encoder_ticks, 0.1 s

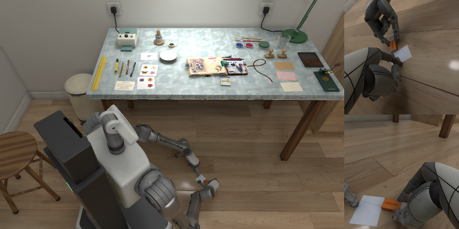R joints 6 20 -39 67 -9 -15 79, 556 -179 20, 14 47 -87, 97 -22 3, 7, tips 16 34 134, 17 65 136, 7 48 67, -11 47 60. L joints 40 9 -67 48 78 -37 -55, 562 -16 12, -1 4 -100, -11 99 4, 0, tips 27 -86 102, 31 -118 131, 6 -44 70, -10 -41 64. Torso joints 221. Camera -190 -584 1666, 46 48 -75, 71 -70 0
2113,2278,1602,2812,1942,1873,2952,7,16,34,134,17,65,136,7,48,67,-11,47,60,2505,2146,1280,2598,2932,1624,1418,0,27,-86,102,31,-118,131,6,-44,70,-10,-41,64,221

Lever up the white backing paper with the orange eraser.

2111,2282,1598,2829,1945,1861,2954,0,24,61,123,22,36,123,7,48,68,-11,46,60,2507,2140,1274,2589,2924,1624,1426,0,28,-85,102,30,-117,131,6,-43,69,-11,-40,63,221
